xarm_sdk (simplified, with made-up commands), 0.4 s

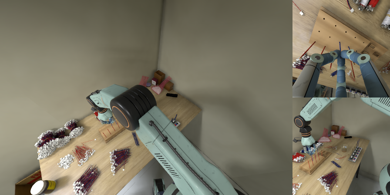R 424 447 115, 0 -3 -100, 62 -79 2, 0, tips 0 -9 147, 6 3 146, -6 4 146. Base. Camera 49 206 796, 65 -3 -76, -5 -100 0
arm.set_servo_cartesian([424.2, 447.1, 115.4, 178.6, 1.1, 38.2])
arm.set_gripper_position(0)
arm.move_thumb(0.0, -8.7, 146.7)
arm.move_index(6.0, 3.3, 145.7)
arm.move_middle(-6.2, 3.5, 145.5)
base.move(0.0, 0.0, 0.0)

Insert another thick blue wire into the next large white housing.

arm.set_servo_cartesian([425.2, 447.0, 128.4, 178.6, 1.2, 38.2])
arm.move_thumb(0.0, -3.2, 144.7)
arm.move_index(-0.8, -0.6, 141.9)
arm.move_middle(2.2, -1.4, 140.6)
base.move(0.1, -0.1, 0.0)
